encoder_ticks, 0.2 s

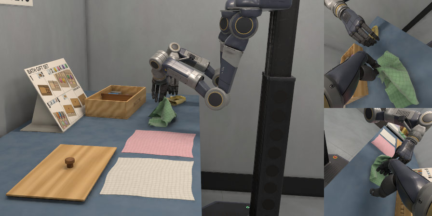R joints 57 18 -52 104 60 -110 -71, 351 -151 113, -5 7 -100, 0 100 7, 61, tips 15 9 125, 21 85 126, 3 85 126, -12 85 121, -27 87 109. L joints -5 19 -14 95 39 -95 -66, 408 2 95, 8 0 -100, 6 100 0, 0, tips 10 -54 119, 22 -47 124, 4 -60 124, -13 -51 122, -27 -53 109. Torso joints 636. Base. Camera 262 1563 475, 9 -96 -26, -100 -10 2
2691,2254,1457,3232,2730,793,1241,61,15,9,125,21,85,126,3,85,126,-12,85,121,-27,87,109,1995,2263,1888,3124,2491,964,1292,0,10,-54,119,22,-47,124,4,-60,124,-13,-51,122,-27,-53,109,636,0,0,2048

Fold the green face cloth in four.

2673,2281,1465,3206,2746,806,1243,61,14,9,124,22,85,126,3,85,126,-13,85,122,-27,87,109,1995,2232,1885,3180,2476,966,1307,0,19,-73,107,19,-29,115,5,-55,122,-13,-51,122,-27,-53,109,636,0,0,2048
